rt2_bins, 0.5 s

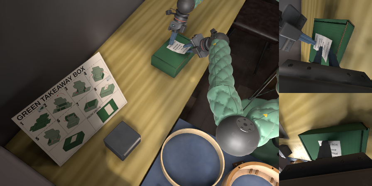R 766 108 90, 11 41 -91, -24 -88 -42, 0. L 672 130 103, 66 -27 -70, -68 18 -71, 20. Camera 575 997 976, 21 -49 -84, -92 -39 0

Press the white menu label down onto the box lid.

0 128 128 128 128 128 128 255 115 139 132 128 128 128 209
